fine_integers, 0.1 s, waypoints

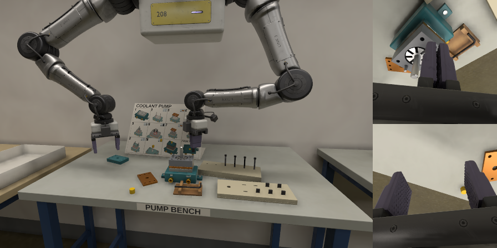R 119 -301 990, 0 0 -100, -57 82 0, 72. L 81 53 1004, 0 0 -100, 83 56 0, 3. Base. Camera 817 111 1240, -97 -13 -21, -13 99 -1
11924,-30084,98986,-9378,29954,-31,7183,8079,5251,100357,-14773,-27683,-28,269,0,0,0

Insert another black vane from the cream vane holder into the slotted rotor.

11929,-30010,99052,-9559,29882,-39,7183,6980,1873,98547,-12570,-28825,61,0,-3,-5,-2
